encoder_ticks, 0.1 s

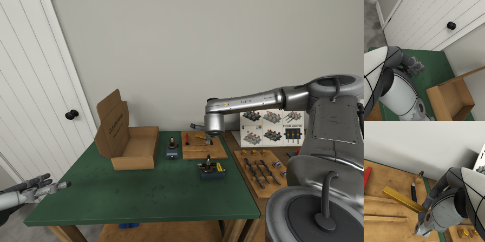R joints 83 98 -92 118 -130 76 -70, 531 -516 125, 17 -9 -98, 51 -85 16, 0, tips 18 42 122, 19 64 123, 7 48 68, -11 46 60. L joints 35 43 -9 142 -137 90 -48, 519 90 258, 43 -86 -29, -77 -51 37, 104, tips 9 10 133, 25 -112 135, 6 -113 135, -11 -113 131. Torso joints 707. Base. Camera 129 -53 573, 72 -50 -48, -57 -82 0
2989,3162,999,3391,569,2911,1246,0,18,42,122,19,64,123,7,48,68,-11,46,60,2450,2533,1949,3666,485,3069,1506,104,9,10,133,25,-112,135,6,-113,135,-11,-113,131,707,0,0,2048

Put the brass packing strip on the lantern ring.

3020,3072,1042,3396,598,3101,1444,0,21,65,110,24,42,111,7,49,68,-11,46,60,2450,2533,1949,3666,485,3068,1505,104,9,10,133,25,-112,135,6,-113,135,-11,-113,131,707,0,0,2048
